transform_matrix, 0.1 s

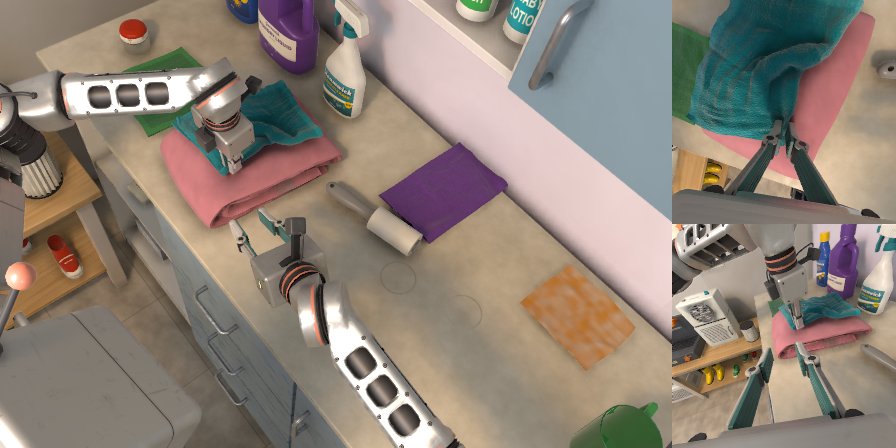R 587 200 172, 20 88 -43, 98 -22 0, 39. L 679 383 81, 15 13 -98, 3 -99 -13, 7. Camera 275 -239 1050, 41 34 -85, 73 -68 8
right matrix: 0.095 0.976 0.196 0.587 0.424 -0.218 0.879 0.200 0.901 0.000 -0.435 0.172; gripper: 0.039
left matrix: 0.989 0.033 0.147 0.679 0.014 -0.991 0.132 0.383 0.150 -0.129 -0.980 0.081; gripper: 0.007

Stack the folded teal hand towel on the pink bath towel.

left matrix: 0.990 0.010 0.144 0.672 -0.004 -0.996 0.094 0.372 0.144 -0.093 -0.985 0.086; gripper: 0.006
